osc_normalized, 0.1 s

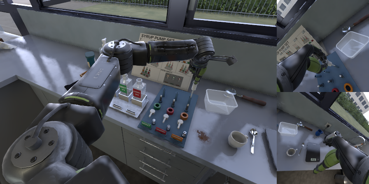R 585 -108 371, 0 0 -100, 100 0 0, 96, tips 15 -12 123, 21 106 124, 4 106 125, -13 107 122, -28 104 102. L 658 278 184, 1 1 -100, -94 -35 -1, 13, tips 16 -32 124, 24 -59 125, 7 -60 126, -10 -40 63, -21 -39 56. Base. Head 48 41. Camera 82 64 578, 50 56 -66, 74 -67 0

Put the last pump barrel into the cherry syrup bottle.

[0.000, 0.000, 0.000, 0.000, 0.000, 0.000, -1.00, 0.000, 0.000, 0.000, 0.000, 0.000, 0.000, 0.000, 0.000, 0.000, 0.000, 0.000, 0.000, 0.000, 0.000, 0.000, 0.000, -0.001, 0.101, -0.004, 0.004, 0.000, 1.00, 0.000, 0.000, 0.000, 0.000, 0.000, 0.000, -0.004, 0.008, 0.000, 0.000, 0.000, 0.000, -0.001, 0.000, -0.006, 0.000, 0.000, 0.000, 0.000, 0.000]
